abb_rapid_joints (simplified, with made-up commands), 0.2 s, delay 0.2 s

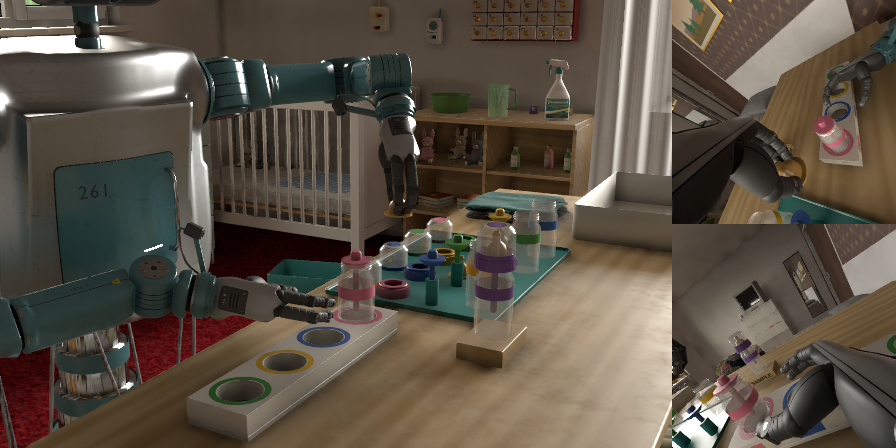R joints 44 20 -81 110 -27 -38 147, 415 144 886, 6 96 -26, 100 -6 0, 72, tips 15 3 124, 21 90 125, 4 90 125. L joints 114 96 -98 130 90 -60 4, 403 347 993, 0 1 -100, -86 51 1, 24, tips 15 -27 124, 21 -65 125, 4 -65 126. Torso joints 264. Base. Camera 1260 -578 1291, -71 66 -25, 68 73 -1
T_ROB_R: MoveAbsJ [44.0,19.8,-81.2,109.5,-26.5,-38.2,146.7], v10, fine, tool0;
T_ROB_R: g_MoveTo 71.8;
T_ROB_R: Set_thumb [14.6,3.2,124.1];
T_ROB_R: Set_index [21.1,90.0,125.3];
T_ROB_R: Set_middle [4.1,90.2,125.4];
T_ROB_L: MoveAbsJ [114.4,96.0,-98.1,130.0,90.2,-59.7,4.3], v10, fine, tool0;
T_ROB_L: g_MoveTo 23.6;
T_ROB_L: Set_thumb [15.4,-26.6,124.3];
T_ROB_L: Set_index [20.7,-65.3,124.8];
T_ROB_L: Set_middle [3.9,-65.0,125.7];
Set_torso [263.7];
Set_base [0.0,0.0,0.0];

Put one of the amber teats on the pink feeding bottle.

T_ROB_R: MoveAbsJ [44.0,19.9,-81.2,109.5,-26.5,-38.1,146.7], v10, fine, tool0;
T_ROB_R: g_MoveTo 71.7;
T_ROB_R: Set_thumb [14.7,3.0,124.0];
T_ROB_R: Set_index [21.1,89.8,125.3];
T_ROB_R: Set_middle [4.1,90.8,125.3];
T_ROB_L: MoveAbsJ [111.9,85.6,-97.8,128.3,97.1,-56.4,-5.9], v300, fine, tool0;
T_ROB_L: g_MoveTo 8.1;
T_ROB_L: Set_thumb [15.5,-35.0,122.3];
T_ROB_L: Set_index [20.5,-61.5,124.0];
T_ROB_L: Set_middle [4.1,-59.9,124.1];
